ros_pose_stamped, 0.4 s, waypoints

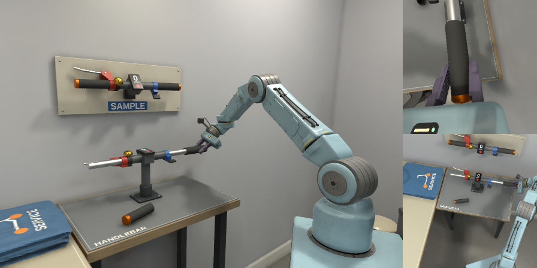R 615 -293 164, 51 62 -59, 85 -47 25, 30. Base. Camera 182 775 410, 35 -92 -16, -93 -36 2
pose: {position: {x: 0.6146, y: -0.2931, z: 0.1644}, orientation: {x: -0.739, y: -0.501, z: -0.433, w: 0.126}}
gripper: {position: 0.0304}
base: {forward: 0.0000, left: 0.0000, turn_left: 0.000}

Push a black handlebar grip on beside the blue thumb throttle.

pose: {position: {x: 0.6463, y: -0.2352, z: 0.1645}, orientation: {x: -0.741, y: -0.500, z: -0.430, w: 0.126}}
gripper: {position: 0.0000}
base: {forward: 0.0005, left: -0.0003, turn_left: 0.000}
